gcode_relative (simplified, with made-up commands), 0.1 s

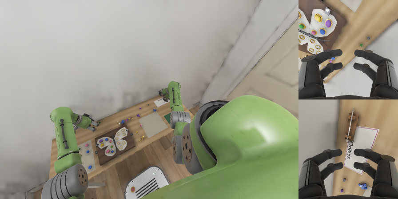R 605 -494 61, 44 -2 -90, -88 -18 -43, 25, tips 18 -21 131, 18 21 130, -18 21 130, -18 -20 130. L 581 141 137, 16 -26 -95, 87 50 1, 26, tips 18 21 131, 18 -21 131, -18 -21 131, -18 21 131. Base. Camera 101 -40 803, 56 -32 -76, -50 -87 0

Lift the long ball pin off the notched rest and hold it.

T1 G91 G1 X4.0 Y-0.2 Z-3.2 A1.7 B-0.3 C-3.1 S25.6
T2 G91 G1 X0.0 Y0.0 Z0.0 A0.0 B0.0 C0.0 S25.6
